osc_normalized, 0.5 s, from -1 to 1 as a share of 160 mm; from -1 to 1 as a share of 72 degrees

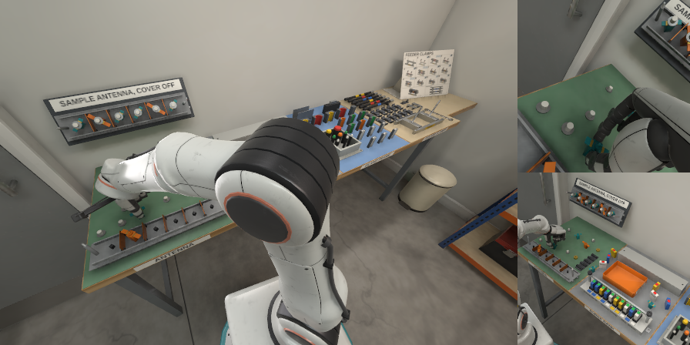R 518 411 38, 3 1 -100, 90 43 3, 3, tips 29 46 177, 31 85 179, 8 57 91, -14 54 84, -30 53 77. Base. Camera 18 132 611, 67 -23 -71, -32 -95 0

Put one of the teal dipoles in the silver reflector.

[0.004, 0.000, 0.059, -0.003, -0.007, -0.007, 1.00, 0.010, 0.017, -0.002, 0.000, 0.000, 0.000, 0.000, 0.000, 0.000, 0.000, 0.000, 0.000, 0.000, 0.000, 0.000, 0.000, 0.000, 0.000]
